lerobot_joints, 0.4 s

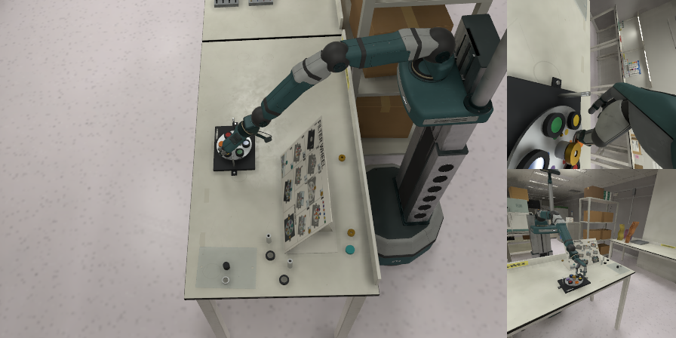R joints -7 80 60 -7 -44, 801 76 969, 34 -38 -86, 76 65 1, 24, tips 15 20 124, 15 74 126, 7 44 74. Torso joints 899. Base. Camera 649 1154 2565, 3 -52 -85, -100 4 -6
{"j1.pos": -6.9, "j2.pos": 80.2, "j3.pos": 59.9, "j4.pos": -7.2, "j5.pos": -44.2, "grip.pos": 25, "thumb_x.pos": 14.8, "thumb_y.pos": 19.9, "thumb_z.pos": 124.4, "index_x.pos": 15.3, "index_y.pos": 73.9, "index_z.pos": 125.6, "middle_x.pos": 6.6, "middle_y.pos": 43.6, "middle_z.pos": 73.8, "t1.pos": 899.0, "forward.pos": 0.0, "left.pos": 0.0, "turn_left.pos": 0.0}

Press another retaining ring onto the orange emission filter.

{"j1.pos": -6.3, "j2.pos": 61.8, "j3.pos": 82.3, "j4.pos": -8.7, "j5.pos": -34.7, "grip.pos": 26, "thumb_x.pos": 14.5, "thumb_y.pos": 19.3, "thumb_z.pos": 124.4, "index_x.pos": 15.3, "index_y.pos": 74.9, "index_z.pos": 125.6, "middle_x.pos": 6.6, "middle_y.pos": 43.7, "middle_z.pos": 74.0, "t1.pos": 898.9, "forward.pos": 0.1, "left.pos": 0.0, "turn_left.pos": 0.0}
